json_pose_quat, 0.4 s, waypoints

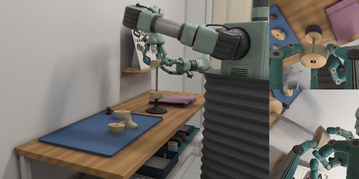R 475 97 1077, 35 94 0, 0 0 100, 10, tips 0 -1 147, 16 10 108, -17 10 108. L 489 139 1104, -1 -1 -100, 49 -87 0, 70, tips 0 42 146, 36 -22 146, -39 -23 147. Base. Camera -539 1095 1228, 77 -61 -19, -62 -78 -1
{"right": {"position": [0.475, 0.097, 1.077], "rotation": [0.125, 0.124, 0.696, 0.696], "gripper": 0.010, "thumb": [0.000, -0.001, 0.147], "index": [0.016, 0.010, 0.108], "middle": [-0.017, 0.010, 0.108]}, "left": {"position": [0.489, 0.139, 1.104], "rotation": [0.002, 0.967, 0.254, -0.006], "gripper": 0.070, "thumb": [0.000, 0.042, 0.146], "index": [0.036, -0.022, 0.146], "middle": [-0.039, -0.023, 0.147]}, "base": [0.000, 0.000, 0.000]}

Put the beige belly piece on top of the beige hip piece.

{"right": {"position": [0.474, 0.097, 1.072], "thumb": [0.000, 0.000, 0.146], "index": [0.016, 0.009, 0.108], "middle": [-0.017, 0.010, 0.109]}, "left": {"position": [0.488, 0.138, 1.112], "gripper": 0.077, "thumb": [0.000, 0.047, 0.147], "index": [0.039, -0.024, 0.146], "middle": [-0.041, -0.024, 0.147]}}
